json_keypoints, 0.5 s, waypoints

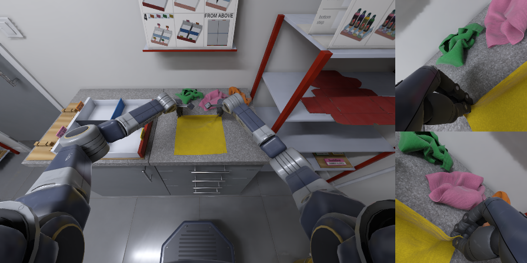R 699 -128 39, 10 0 -100, 99 5 10, 0, tips 15 42 124, 23 49 124, 5 49 124, -10 43 56, -22 42 51. L 698 104 38, 9 -1 -100, -99 10 -9, 0, tips 18 -44 125, 26 -51 126, 6 -43 122, -10 -43 56, -22 -42 51. Base. Head 0 52. Camera 110 0 634, 61 0 -79, 0 -100 0
{"right": {"points": [687.1, -127.5, 158.6, 688.9, -128.1, 38.2, 708.8, -127.2, 40.2], "thumb": [15.0, 42.0, 123.5], "index": [23.4, 49.0, 124.5], "middle": [5.5, 49.0, 123.9], "ring": [-10.0, 43.2, 55.5], "little": [-21.9, 41.8, 50.6]}, "left": {"points": [687.1, 105.4, 157.5, 687.9, 105.0, 37.1, 707.7, 103.0, 38.9], "thumb": [17.7, -44.2, 125.0], "index": [26.0, -51.0, 126.0], "middle": [5.8, -43.0, 122.4], "ring": [-10.1, -42.6, 55.6], "little": [-21.8, -42.0, 50.9]}, "base": [0.0, 0.0, 0.000], "head": [0.000, 0.908]}

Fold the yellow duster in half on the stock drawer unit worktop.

{"right": {"points": [714.0, -128.1, 144.5, 716.4, -128.7, 24.1, 736.3, -127.7, 26.2], "thumb": [20.1, 76.4, 103.9], "index": [18.1, 32.6, 116.0], "middle": [4.5, 33.8, 114.2], "ring": [-10.2, 43.5, 55.4], "little": [-21.5, 41.8, 50.5]}, "left": {"points": [714.4, 105.1, 144.3, 716.2, 104.7, 23.9, 736.0, 102.7, 25.8], "thumb": [20.2, -82.3, 103.8], "index": [17.6, -31.3, 116.6], "middle": [3.8, -32.2, 114.6], "ring": [-10.6, -42.0, 56.1], "little": [-21.4, -41.8, 51.4]}, "base": [0.5, 0.0, 0.000]}
